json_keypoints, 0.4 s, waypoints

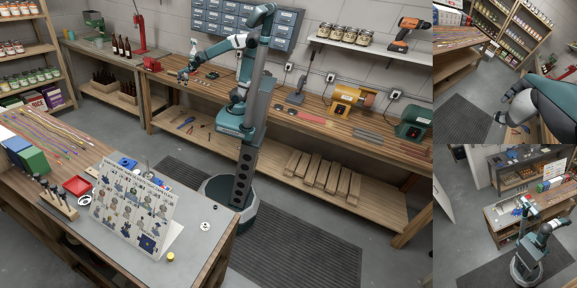R 460 0 337, 2 10 -99, 98 -19 0, 13, tips 15 27 124, 16 67 125, 6 43 74. Base. Camera -250 1332 1008, 24 -75 -61, -93 -37 9
{"arm": {"points": [457.6, -12.0, 456.8, 443.6, 3.4, 337.5, 476.0, -2.8, 337.4], "thumb": [15.2, 27.2, 124.2], "index": [15.5, 66.8, 125.5], "middle": [6.4, 43.4, 73.8]}, "base": [0.0, 0.0, 0.000]}

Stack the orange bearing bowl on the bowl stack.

{"arm": {"points": [457.4, -11.3, 456.7, 443.4, 4.1, 337.4, 476.0, -2.2, 337.4], "thumb": [15.0, 27.0, 124.2], "index": [15.4, 65.9, 125.4], "middle": [6.4, 43.5, 74.0]}, "base": [90.7, 6.3, 0.145]}
